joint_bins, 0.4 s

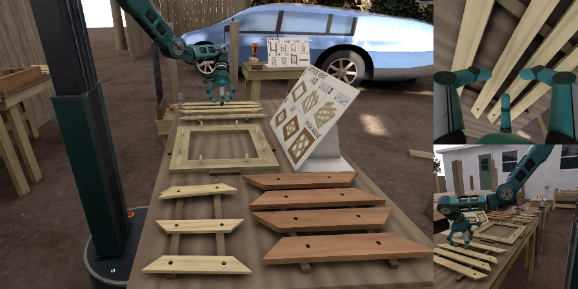R joints -35 33 55 -33 -111 -59, 464 201 908, 0 0 -100, 4 100 0, 56, tips 0 -36 142, 31 18 142, -31 18 142. Torso joints 818. Base. Camera 340 -1089 1321, 7 89 -45, 100 -8 -1

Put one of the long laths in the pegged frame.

128 127 127 128 129 129 97 128 128 128 128 128 128 128 128 128 128 128 128 128
